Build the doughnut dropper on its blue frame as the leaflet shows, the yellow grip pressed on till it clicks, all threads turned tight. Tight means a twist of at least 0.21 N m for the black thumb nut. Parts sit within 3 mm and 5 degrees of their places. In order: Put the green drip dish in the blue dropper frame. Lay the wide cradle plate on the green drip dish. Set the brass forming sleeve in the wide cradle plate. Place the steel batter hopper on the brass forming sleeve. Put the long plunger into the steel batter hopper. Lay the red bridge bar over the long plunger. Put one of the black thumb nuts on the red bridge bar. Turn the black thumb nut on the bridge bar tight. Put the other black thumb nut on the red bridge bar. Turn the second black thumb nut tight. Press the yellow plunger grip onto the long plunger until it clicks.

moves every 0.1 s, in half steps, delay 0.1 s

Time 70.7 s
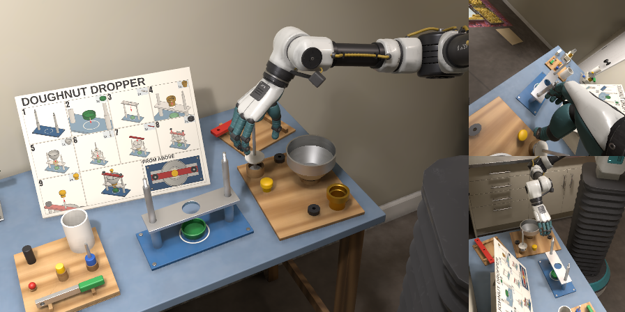C538 R505700512500600500419500441067t515506625i521588626m504588625r488589622l472590609e602660528

R562524481500460500500
R573528471499460498500
R582532464499460498500
R588534458500460500500
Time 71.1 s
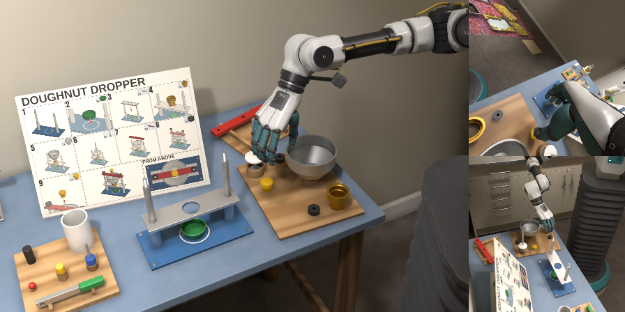C538 R518705509500600500438500422067t515506625i521588626m504588625r488589622l472590609e609648534

R582534460500466500500
R566528466500472500500
R549524473499480498500
R532518483499488498500
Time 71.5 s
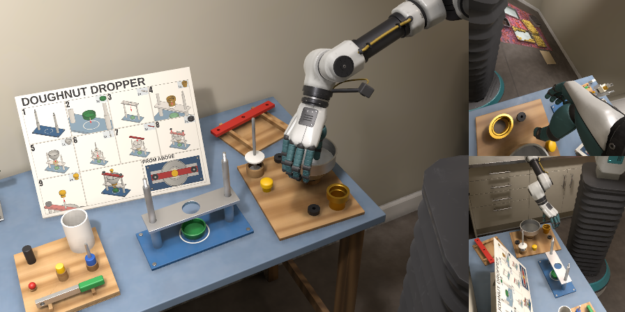C538 R532712502500600501456500410067t515506625i521588626m504588625r488589622l472590609e611630541

R516514489499494498500
R504510495
hold
hold
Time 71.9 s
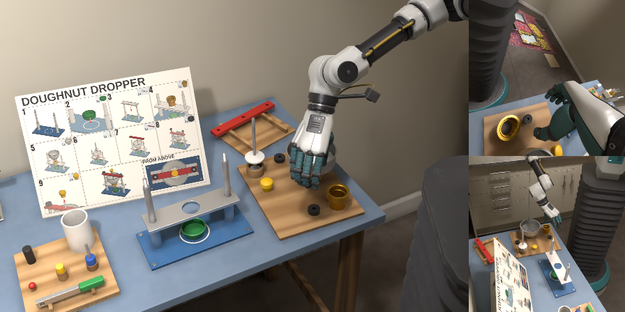C538 R536715500500600500460500408067t515506625i521588626m504588625r488589622l472590609e612630540

hold
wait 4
R497498500
hold
hold
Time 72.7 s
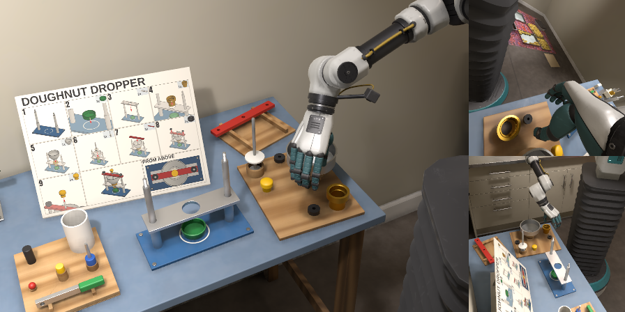C538 R535715501500600500460500408067t515506625i521588626m504588625r488589622l472590609e613633540

hold
B499500500
B493498496
B483495489
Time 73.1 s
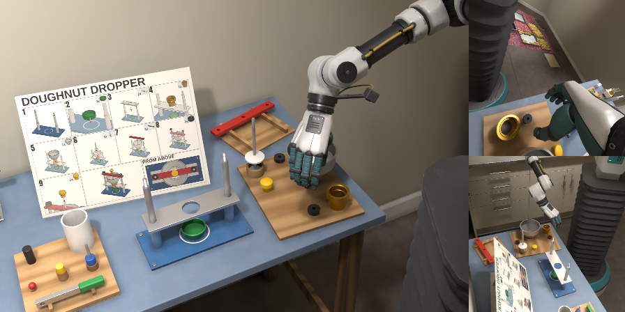C538 R535715501500600500460500408067t515506625i521588626m504588625r488589622l472590609e613633540

B474493484
R512496499 B475493485
B484495491
hold
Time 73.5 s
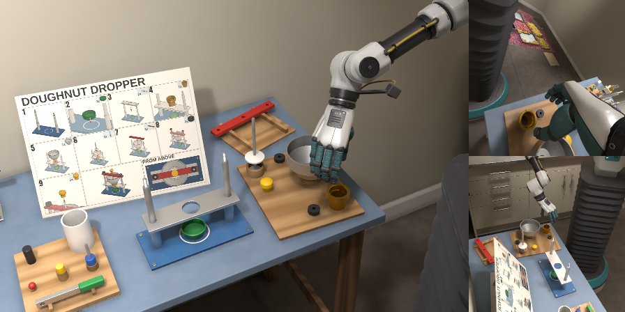C538 R551715506500600500456500410067t515506625i521588626m504588625r488589622l472590609e628633541

hold
hold
R489500495500500500500
hold
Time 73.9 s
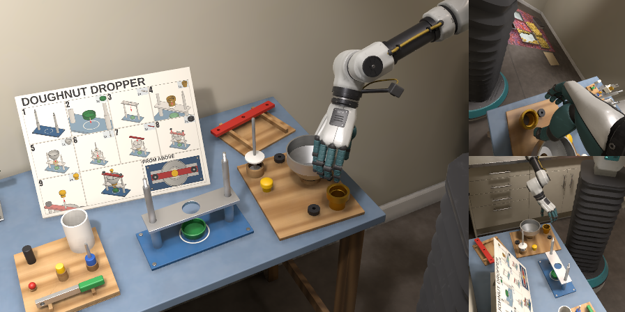C538 R548715505501600500456500410067t515506625i521588626m504588625r488589622l472590609e628635541

hold
hold
hold
hold
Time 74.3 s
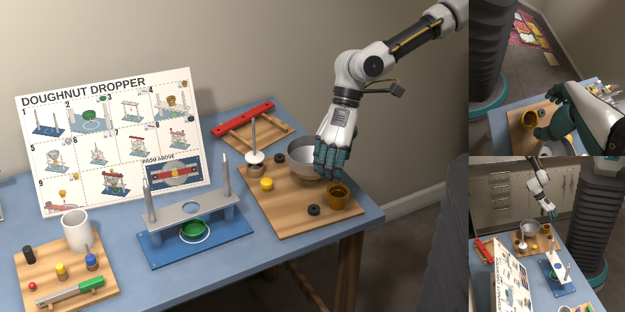C538 R549715506500600500456500410067t515506625i521588626m504588625r488589622l472590609e628633542

hold
R498502497
R499508498
R503524500
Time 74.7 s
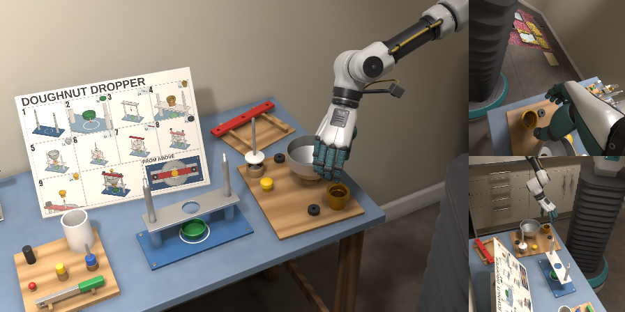C538 R549716506500600500456500410067t515506625i521588626m504588625r488589622l472590609e629635541

R504540502
R504548499
R502544499
R500530497
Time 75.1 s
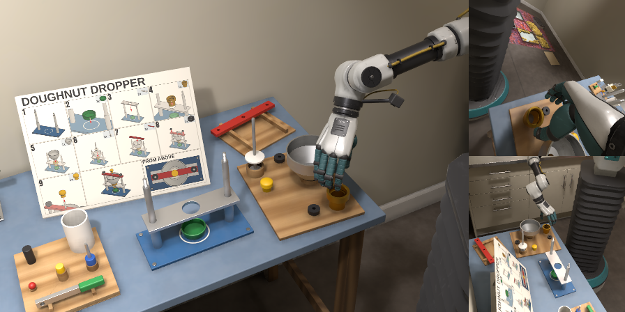C538 R550724506500600500456500410067t515506625i521588626m504588625r488589622l472590609e633651534

R499518498
R499508498
R499504498
hold
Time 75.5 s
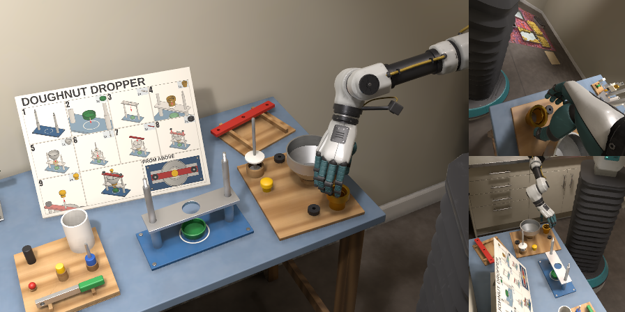C538 R550727506500600500456500410067t515506625i521588626m504588625r488589622l472590609e633655531

hold
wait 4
R500506500
R500518500
R500532500
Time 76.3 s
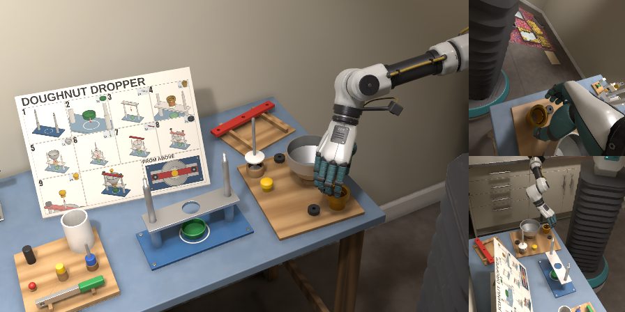C538 R550727506500600500456500410067t515506625i521588626m504588625r488589622l472590609e633656531

R502538499
R502534499
R500522497
hold
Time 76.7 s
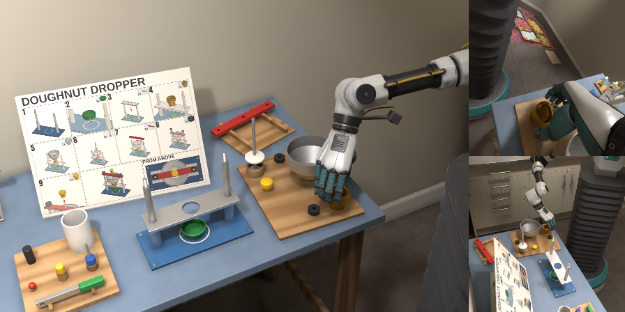C538 R550734507500600500456500410067t515506625i521588626m504588625r488589622l472590609e634663526

R499502498
hold
R499498498t500504500i500496500m500495500r500496500l500494500
hold
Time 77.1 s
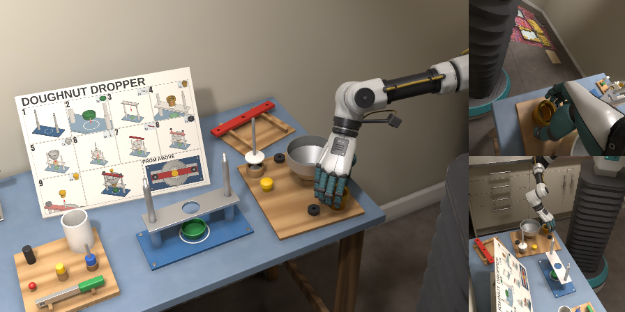C538 R550736506500600500456500410067t515506625i521588626m504588625r488589622l472590609e634665524

Ri500496500m500495500r500495500l500494500
Rt500503500i500496500m500495500r500495500l500494500
Rt500503500i500496500m500495500r500495500l500494500
Rt500503500i500495500m500495500r500495500l500494500
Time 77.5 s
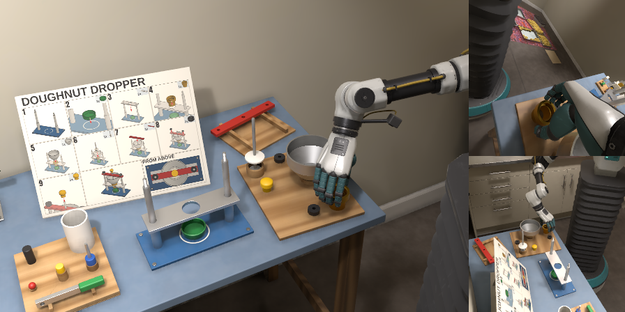C538 R550735506500600500456500410056t515510625i521582626m504581625r488582622l472581609e634665524

Rt500504500i500495500m500500499r500495500l500494500
Rt500504500i500495500m500501500r500495500l500494500
Rt500499500i500495500r500495500l500494500
Rt500504499i500497499m500499500l500501500
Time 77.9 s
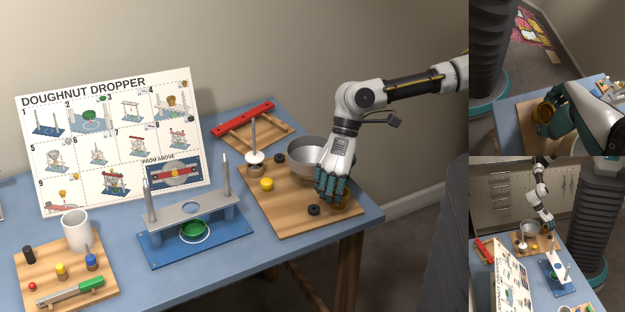C538 R550735506500600500456500410050t515513625i521577626m504580625r488577622l472574609e634665524

Rt501516498i500492499m500495499
Rt502527495i500488498m500493499
R499492498t502529493i499485497m500493498
R499486498t502529493i499482496m500490498r500497500l500498500
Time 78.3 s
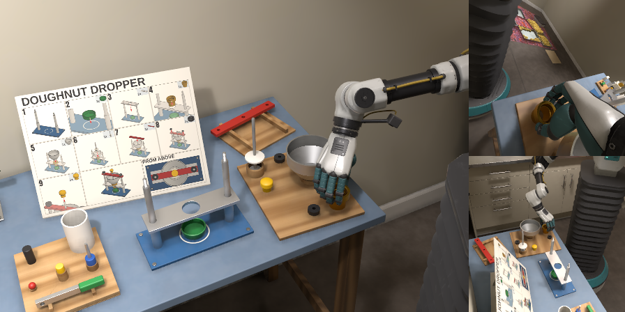C538 R550735507500600500456500410047t515516624i521576625m504579625r488574622l472575609e634665524

R498474497i499481496m500488498
R498464497r500495499
R499460496r500495499
R499468498
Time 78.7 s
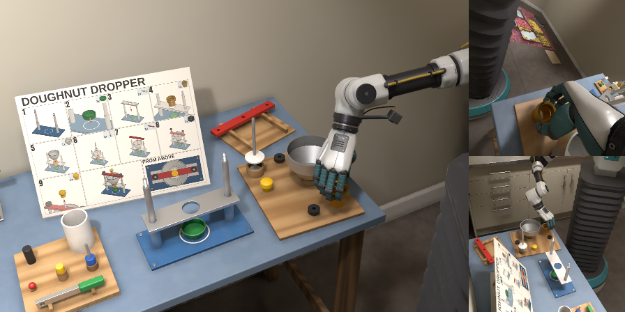C538 R550732506500600500456500410045t516517624i521575625m503579626r487572622l472573609e634661527

R500478497
hold
hold
hold
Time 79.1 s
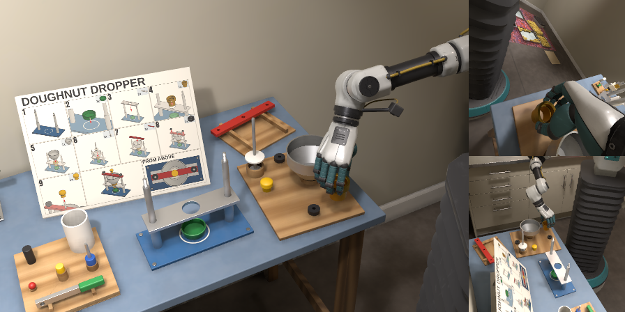C538 R550728506500600500456500410045t516517624i521575625m503578626r487571622l472573609e634656531

R498492497t500529492m501490497
R495488496500502500500
R484484491500508500500
R474486484500516500500
R456484472500524500500
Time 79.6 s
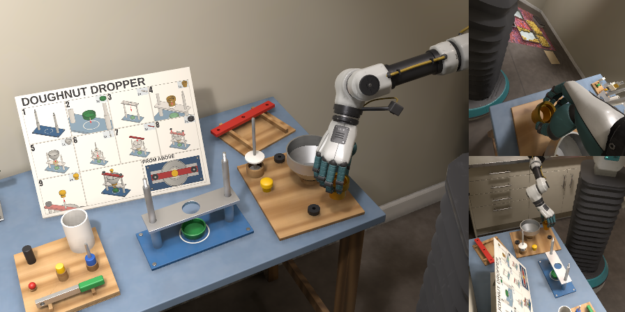C538 R549726506500600500454500411045t516517624i521575625m503578625r487571622l472573609e633657530

R443482464501532502500
R431480458503538500500
R429482457503540500500t499528493
R425482455501540502500
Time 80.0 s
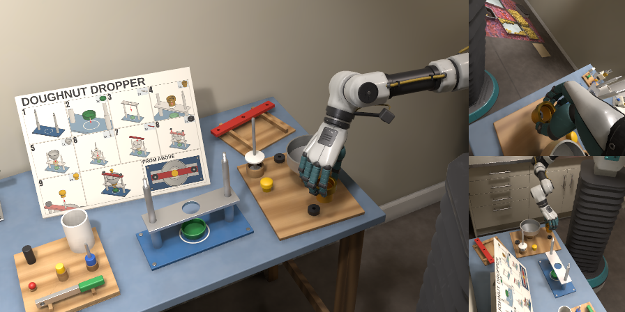C538 R540724500500600500438500421045t516517624i521575625m503578625r487571622l472573609e631668522

R423482456501540502500
R420480456501542502500
R419480457502542499500
R413476456502542499500
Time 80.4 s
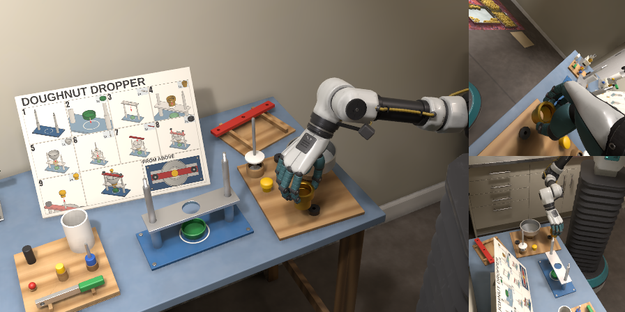C538 R526721492500600501420500440045t515517624i521575625m503578625r487571622l472573609e622685502

R409476456503540500500
R404474460503540500500
R401474467503540500500
R400472479503540500500
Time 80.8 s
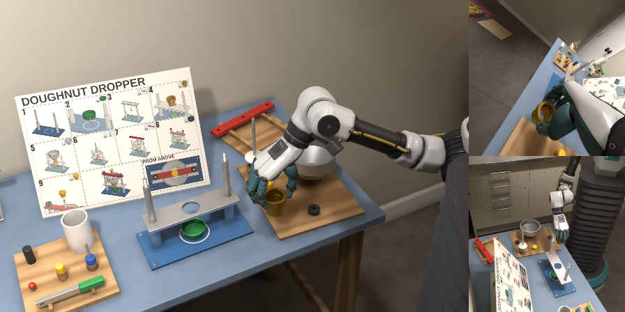C538 R506717484501600501406501467045t515517624i521575625m504578625r487571622l472573609e598693473

R400472489504542502500
R399474502504542502500
R400474511501542502500
R402476520501540502500
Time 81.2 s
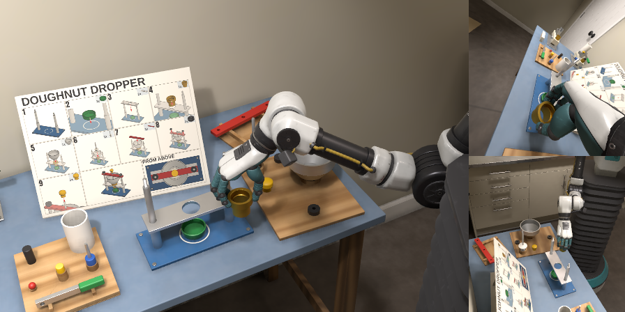C538 R489713482501600502400501490045t515517624i521575625m504578625r487571622l472573609e585689464

R405476525502538503500
R415480525504534502500
R428484523503530500500t502529493m501489497r501496499
R445490519503524500500
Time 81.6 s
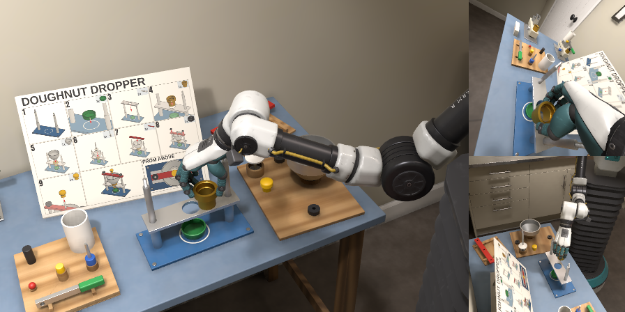C538 R471710485501600502401501515045t515517624i521575625m504578625r487571622l472573609e569680462

R463496514501516502500
R481510508501508502500
R495522503501504502500
R501524502
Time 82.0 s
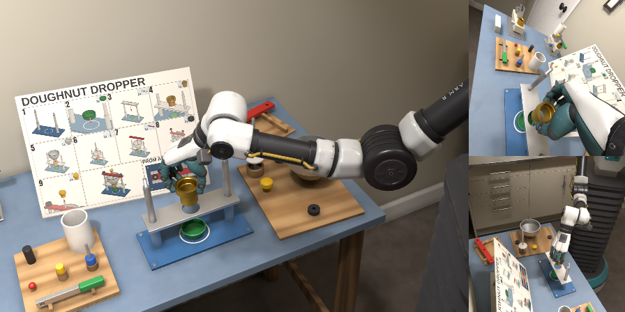C538 R463710488502600502404501527045t515516624i522575625m504578625r488571622l472573609e562674462

R503518498
R502506499
R503502498
R502498499
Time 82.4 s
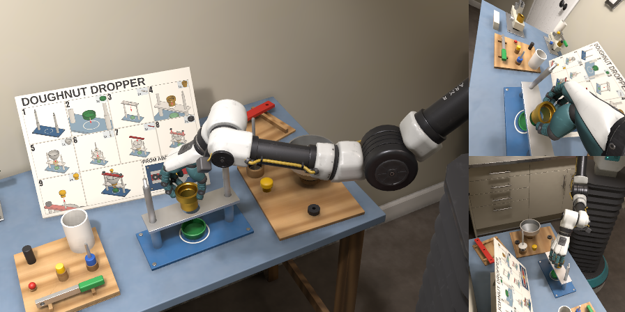C538 R462714488501600503404500527045t515516624i522575625m504578625r488571622l472573609e562675463

hold
hold
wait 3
R505494497
hold
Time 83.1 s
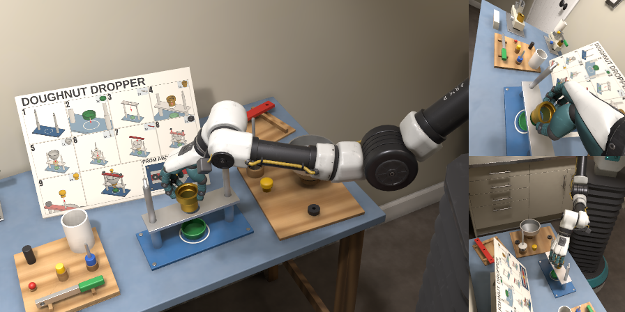C538 R462715489501600503404500527045t515516624i522575625m504578625r488571622l472573609e562675463

R505494497
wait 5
R502494499
hold
hold
R503500498
R504504499
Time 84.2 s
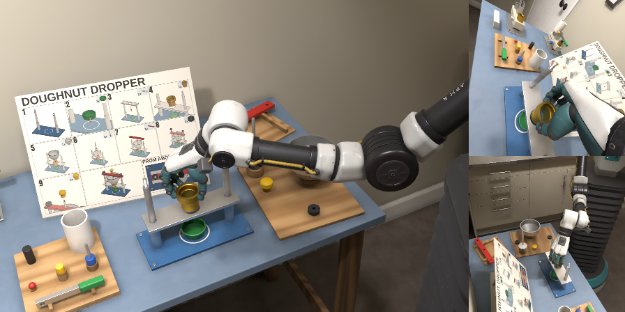C538 R463715489501600503404500527045t515516624i522575625m504578625r488571622l472573609e563675463

R504506499
R502506499
R502512499
R503520498
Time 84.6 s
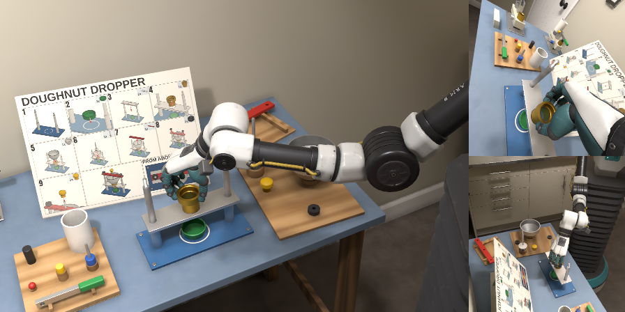C538 R463716489501600503404500527045t515516624i522575625m504578625r488571622l472573609e563675463

R503524498
R502524496
R502518499
R502512499
